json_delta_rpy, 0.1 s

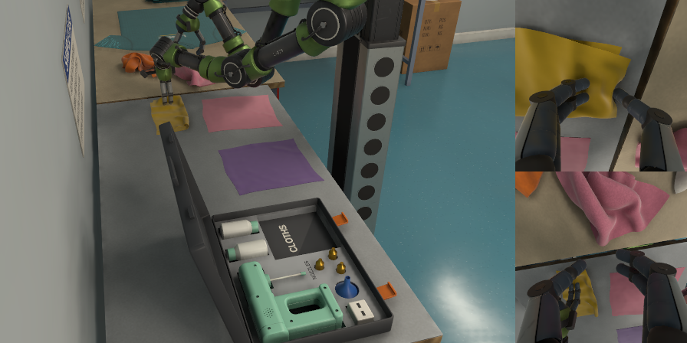R 400 -489 148, -2 0 -100, -100 3 2, 42, tips 0 -30 146, 12 29 146, -12 29 146. L 515 -365 24, 0 -7 -100, 7 -99 7, 33, tips 0 26 145, 12 -24 146, -12 -24 146. Base. Camera 563 1454 884, -18 -81 -56, -98 22 0

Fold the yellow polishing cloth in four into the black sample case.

{"right": {"grip": 0.34}, "left": {"position": {"x": -0.3, "y": 0.1, "z": 1.4}, "grip": 0.30, "thumb": {"thumb_x": 0.0, "thumb_y": 1.7, "thumb_z": 0.0}, "index": {"index_x": 0.0, "index_y": -1.6, "index_z": 0.0}, "middle": {"middle_x": 0.0, "middle_y": -1.9, "middle_z": 0.1}}}
